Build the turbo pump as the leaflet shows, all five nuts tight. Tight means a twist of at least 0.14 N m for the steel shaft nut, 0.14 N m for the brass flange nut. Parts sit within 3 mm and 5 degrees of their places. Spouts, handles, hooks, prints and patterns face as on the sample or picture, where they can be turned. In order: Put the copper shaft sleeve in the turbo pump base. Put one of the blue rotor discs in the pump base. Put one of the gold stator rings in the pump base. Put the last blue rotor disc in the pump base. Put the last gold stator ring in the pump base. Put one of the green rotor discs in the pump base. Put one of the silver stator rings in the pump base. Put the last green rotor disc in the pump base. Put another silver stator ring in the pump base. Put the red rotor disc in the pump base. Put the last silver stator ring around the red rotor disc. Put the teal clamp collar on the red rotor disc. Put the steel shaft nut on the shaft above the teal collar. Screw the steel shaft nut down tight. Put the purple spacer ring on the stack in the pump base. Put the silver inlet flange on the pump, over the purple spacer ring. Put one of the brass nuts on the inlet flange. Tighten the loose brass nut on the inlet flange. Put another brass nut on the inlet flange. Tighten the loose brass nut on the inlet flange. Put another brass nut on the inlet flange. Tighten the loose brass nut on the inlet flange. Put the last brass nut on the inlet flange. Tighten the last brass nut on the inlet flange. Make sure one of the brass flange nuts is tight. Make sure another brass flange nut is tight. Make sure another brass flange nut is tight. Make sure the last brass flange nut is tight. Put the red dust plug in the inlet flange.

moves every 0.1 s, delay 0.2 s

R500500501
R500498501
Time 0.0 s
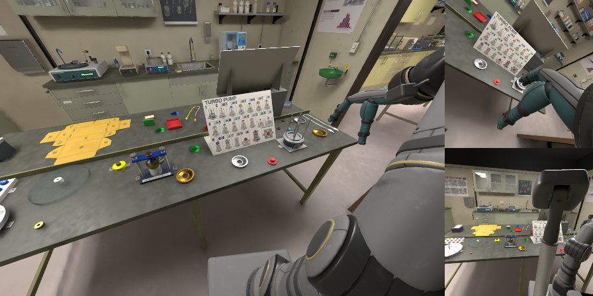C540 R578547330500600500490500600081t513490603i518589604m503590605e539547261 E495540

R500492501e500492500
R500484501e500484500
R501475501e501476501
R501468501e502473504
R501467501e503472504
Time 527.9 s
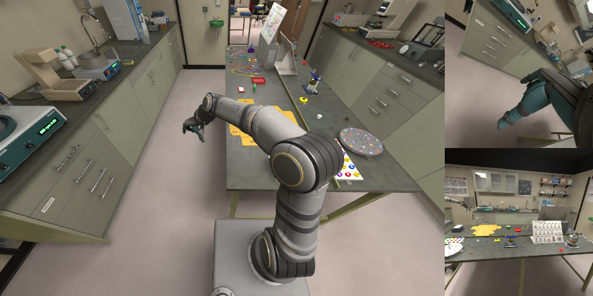C550 R471612365499600501413498549060t513490603i513589604m505536562e537549289 E500550

B500518477
B501524470
B501530463
B502536456
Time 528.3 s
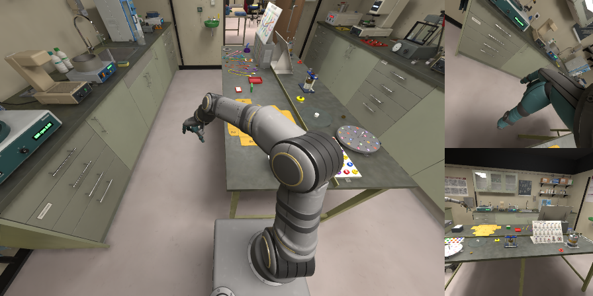C550 R470612365498600501413498549060t513490603i513589604m505536562e536549289 E500550

B502541449
B502545443
B503550437
B503554432
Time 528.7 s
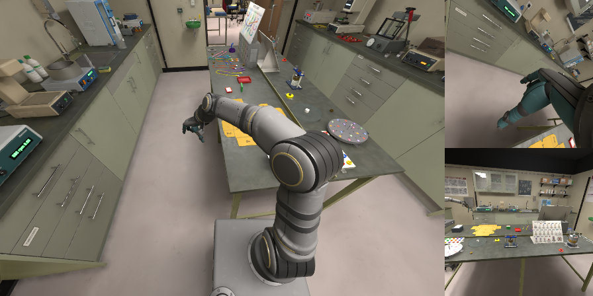C550 R471612365498600502413498549060t513490603i513589604m505536562e536549289 E500550

B504558427
B504562423
B505565419
B505567415
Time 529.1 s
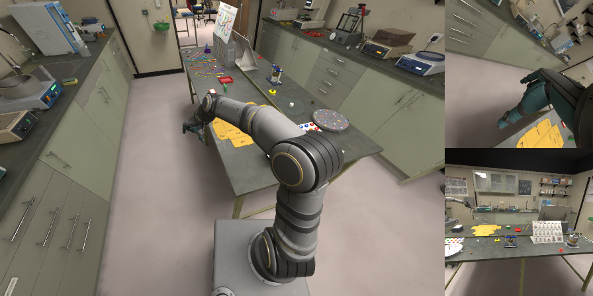C550 R471612365499600501413498549060t513490603i513589604m505536562e536549289 E500550

B506569412
B506571411
B506572410
B506573409
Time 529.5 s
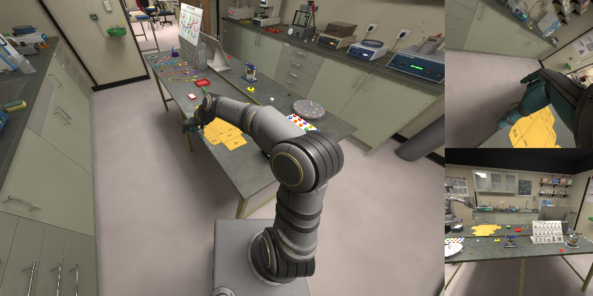C550 R471612365498600502413498549060t513490603i513589604m505536562e536549290 E500550

B506573408
B506572409
B506571410
B506570412
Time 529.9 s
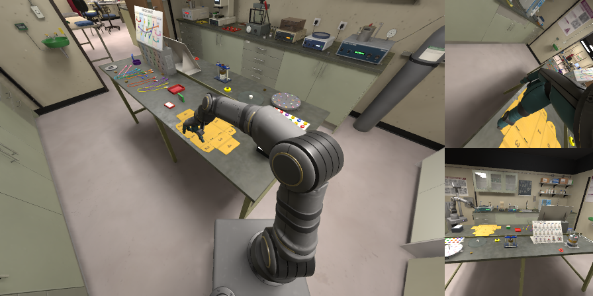C550 R471612365499600502413498549060t513490603i513589604m505536562e537549290 E500550

B505568415
B505565418
B504562422
B504559426
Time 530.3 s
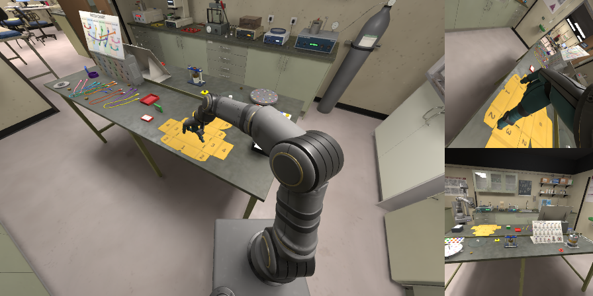C550 R471612365499600501413498549060t513490603i513589604m505536562e537549289 E500550

B504556430
B503552435
B503547441
B502542447
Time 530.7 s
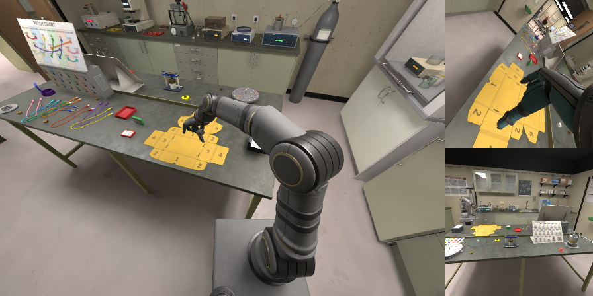C550 R471612365499600501413498549060t513490603i513589604m505536562e537549290 E500550

B502537454
B501531461
B501525468
B500520474
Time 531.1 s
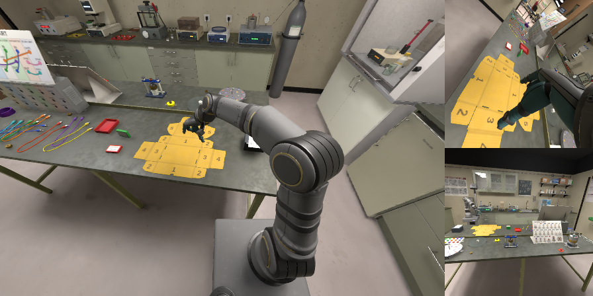C550 R471612365499600501413498549060t513490603i513589604m505536562e537549289 E500550

B500514482
B500508490
hold
hold
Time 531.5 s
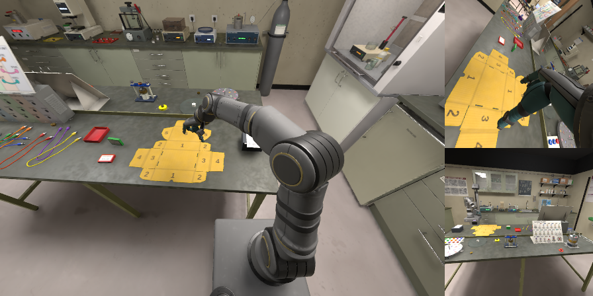C550 R471612365499600501413498549060t513490603i513589604m505536562e537549289 E500550

hold
hold
hold
B500502500
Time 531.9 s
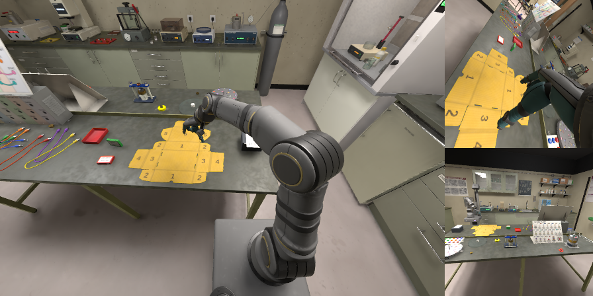C550 R471612365499600501413498549060t513490603i513589604m505536562e536549289 E500550

B500504500
B501508500
B501512500
B502516500
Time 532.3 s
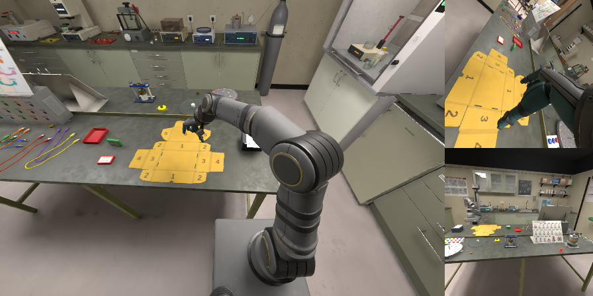C550 R471612365499600501413498549060t513490603i513589604m505536562e536549289 E500550

B502520499
B502524499
B502527499
B502530500
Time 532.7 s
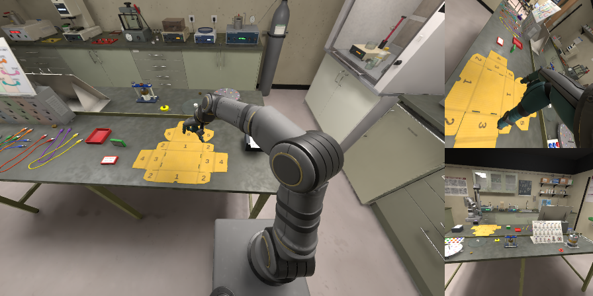C550 R471612365498600501413498549060t513490603i513589604m505536562e536549289 E500550

B503534500
B503537500
B503541499
B504544499
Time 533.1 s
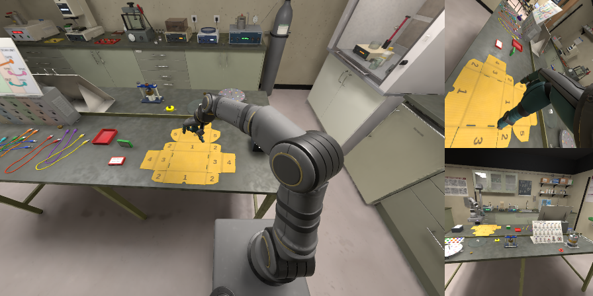C550 R470612365498600501413498549060t513490603i513589604m505536562e536549289 E500550

B504547499
B504550500
B504553499
B505556499
